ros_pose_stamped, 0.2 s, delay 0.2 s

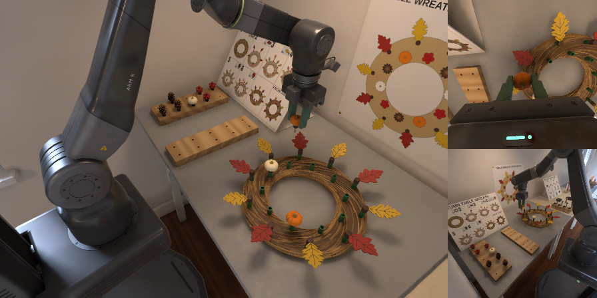R 616 -152 157, 0 1 -100, -16 -99 -1, 35. Base. Camera 71 -503 618, 46 58 -67, 77 -64 -3
pose: {position: {x: 0.6161, y: -0.1525, z: 0.1572}, orientation: {x: -0.997, y: 0.078, z: 0.000, w: 0.004}}
gripper: {position: 0.0355}
base: {forward: 0.0000, left: 0.0000, turn_left: 0.000}

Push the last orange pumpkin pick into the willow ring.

pose: {position: {x: 0.6054, y: -0.2345, z: 0.1233}, orientation: {x: -0.997, y: 0.078, z: 0.000, w: 0.002}}
gripper: {position: 0.0003}
base: {forward: -0.0001, left: 0.0001, turn_left: 0.000}
